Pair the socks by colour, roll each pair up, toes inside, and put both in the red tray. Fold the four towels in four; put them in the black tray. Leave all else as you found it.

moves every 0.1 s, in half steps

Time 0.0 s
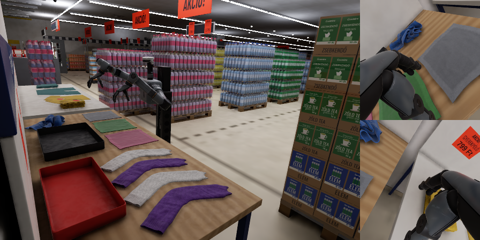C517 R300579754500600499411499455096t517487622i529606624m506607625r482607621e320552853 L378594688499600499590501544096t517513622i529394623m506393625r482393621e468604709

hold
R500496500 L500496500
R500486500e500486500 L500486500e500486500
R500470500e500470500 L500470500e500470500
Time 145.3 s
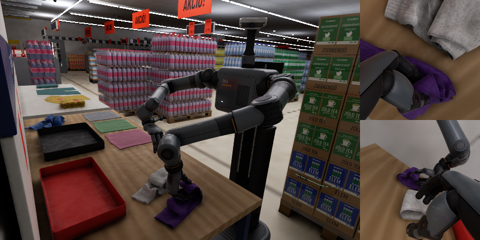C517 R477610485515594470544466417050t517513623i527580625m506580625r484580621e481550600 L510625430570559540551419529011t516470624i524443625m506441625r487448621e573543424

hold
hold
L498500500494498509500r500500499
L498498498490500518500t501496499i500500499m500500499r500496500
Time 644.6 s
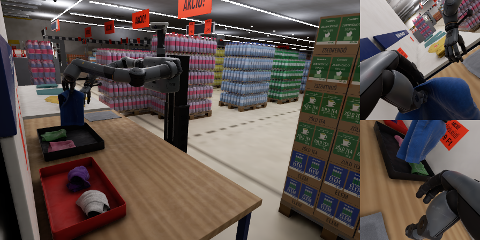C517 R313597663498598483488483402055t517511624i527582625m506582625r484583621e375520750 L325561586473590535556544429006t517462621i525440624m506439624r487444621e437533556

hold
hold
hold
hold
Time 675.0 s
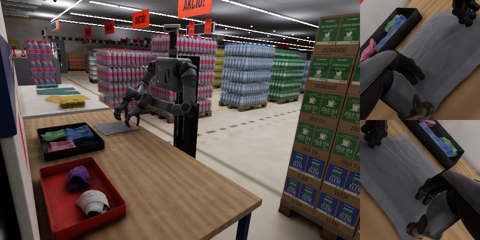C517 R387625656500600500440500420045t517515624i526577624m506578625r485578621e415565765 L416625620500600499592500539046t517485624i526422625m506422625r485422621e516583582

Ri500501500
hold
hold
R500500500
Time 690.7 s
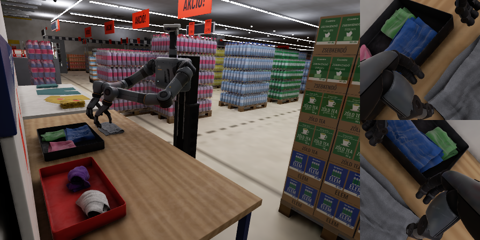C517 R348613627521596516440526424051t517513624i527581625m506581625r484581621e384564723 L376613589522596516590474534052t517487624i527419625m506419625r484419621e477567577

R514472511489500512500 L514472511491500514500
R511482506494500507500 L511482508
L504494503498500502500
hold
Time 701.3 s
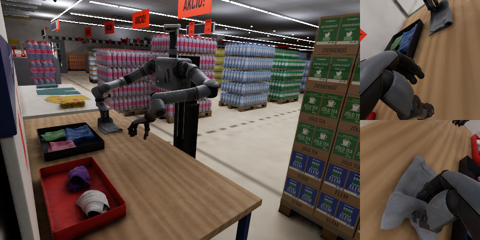C517 R360621633494599508559510420008t518537622i525561624m506563623r486559621e381558727 L444611533487599505591514460052t517487624i527419625m506419625r484419621e545546563

Rr500499500
hold
R502498498502500500500
R506488493507500506500
R511478486514498511500
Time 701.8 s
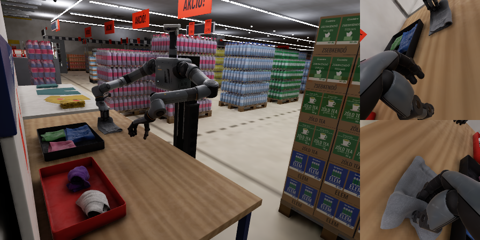C517 R361620632491599512559515421008t518537622i525561624m506562623r486559621e381557726 L444611533487599505591514460052t517487624i527419625m506419625r484419621e545546563

R514476482516498511500
R514476482516500511500
R514480482518500514500
R512486482518500514500
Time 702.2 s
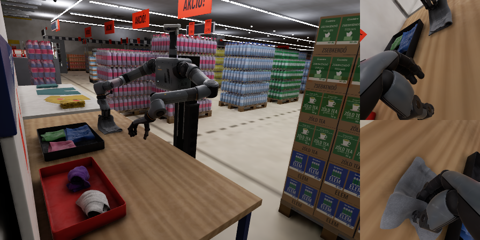C517 R363615628481595524557531424007t517538622i525561624m506562623r486558621e378555720 L444611533487599505591514460052t517487624i527419625m506419625r484419621e545546563

R514490480516500511500t501509497
R514494480516500511500
R514498480516500513500
R517500479516500513500t501509497
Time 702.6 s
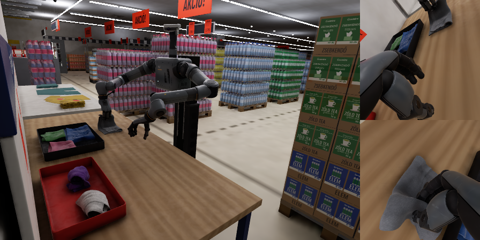C517 R366614624473589536553545428007t517538622i525561624m506562623r486558621e377554712 L444611533487599505591514460052t517487624i527419625m506419625r484419621e545546563

R517502479516500511500
R517502479518500512500
R517506477518500512500
R517508477516498513500i500494498
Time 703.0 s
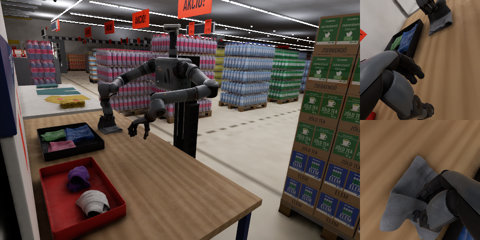C517 R370615620465581547548558435006t517539621i525561624m506562623r486558621e378554701 L444611533487599505591514460052t517487624i527419625m506419625r484419621e545546563

R517512477516498513500
R517512477514500511500
R511508486509500506500
R503502496504500503500
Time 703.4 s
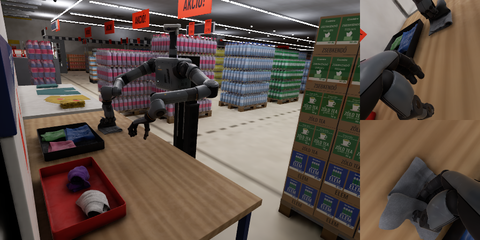C517 R372616616460574554544567441006t517539621i525560623m506562623r486558621e380554691 L444611533487599505591514460052t517487624i527419625m506419625r484419621e545546563

R500500502
hold
hold
hold
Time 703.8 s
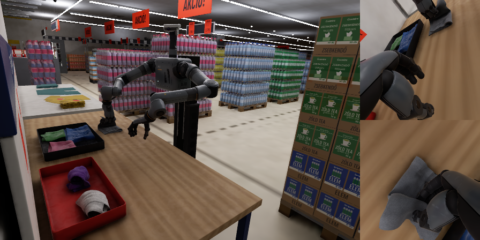C517 R372616616460574554544567440006t517539621i525560623m506562623r486558621e380554691 L444611533487599505591514460052t517487624i527419625m506419625r484419621e545546563

R508506491504500503500
R514512482505500503500
R514514480505500505500
R512512482505500505500
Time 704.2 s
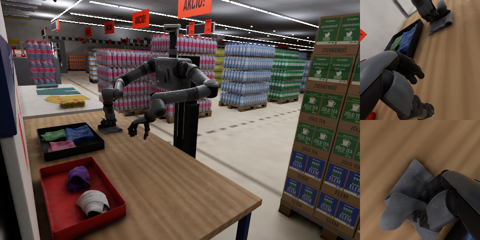C517 R375619613458571556542570443006t517539621i525560623m506562623r486558621e382555687 L444611533487599505591514460052t517487624i527419625m506419625r484419621e545546563

R513512484507500504500
R511514486505500503500
R509514488503498505500
R509514488505498505500
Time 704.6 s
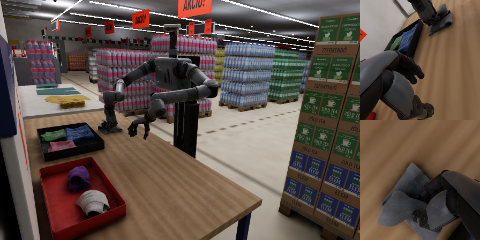C517 R377622610455567559540574446006t517539621i525560623m506562623r486558621e385555681 L444611533487599505591514460052t517487624i527419625m506419625r484419621e545546563

R509514488505500503500
R508514489504500503500
R507510493502500502500
R505506497502500502500
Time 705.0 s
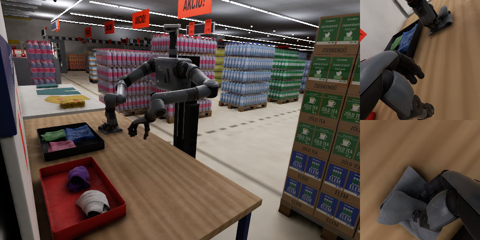C517 R378624608454565561539576448006t517539621i525560623m506562623r486558621e388556677 L444611533487599505591514460052t517487624i527419625m506419625r484419621e545546563

hold
R500500500m500498500
R500498502
R498496502t501508498i500495499
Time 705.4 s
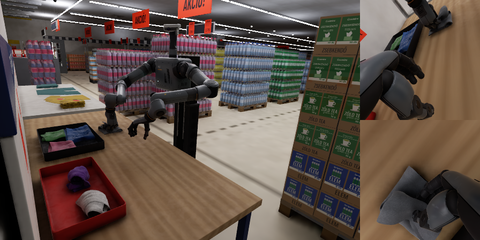C517 R378624608454564561538577448006t517539621i525560623m506562624r486558621e388556676 L444611533487599505591514460052t517487624i527419625m506419625r484419621e545546563

R498496502t501504499i500497500m500499500r500501500
R497494504t500496501i500502501m500502501r500505500
R499494504t500488502i501507501m500506501r499509500
R499494504t500491502i500504501m500502501r500505500
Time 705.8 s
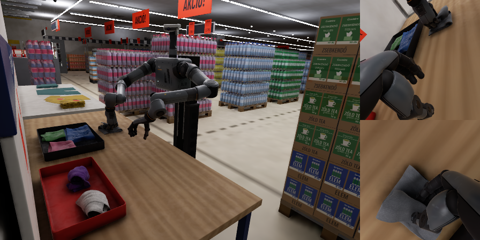C517 R378623609454564561538577448016t517532623i525564625m506565625r486564621e387556677 L444611533487599505591514460052t517487624i527419625m506419625r484419621e545546563

R497494504t500487501i501508500m500506500r499508500
R498494502t500496500i500501500m500501500r500501500
R500494502t500493500i501506500m500506500r499506500
R500496502t500499500i500501500m500501500r500501500
